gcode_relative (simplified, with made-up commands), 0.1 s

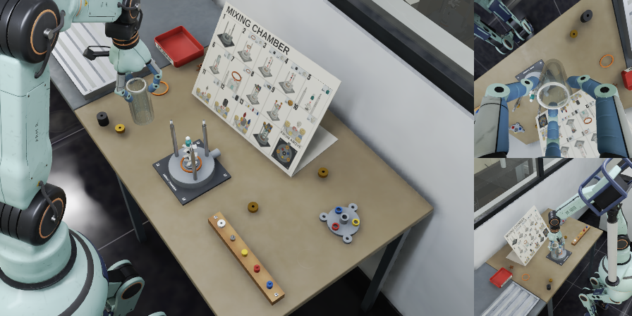R 318 229 257, 0 0 -100, 88 47 0, 51, tips 0 -33 146, 29 17 146, -29 17 147. Base. Camera -9 -684 1235, 33 49 -81, 82 -57 -1

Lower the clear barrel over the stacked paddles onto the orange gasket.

G91 G1 X5.1 Y-10.3 Z19.2 A0.0 B0.0 C0.0 S35.9
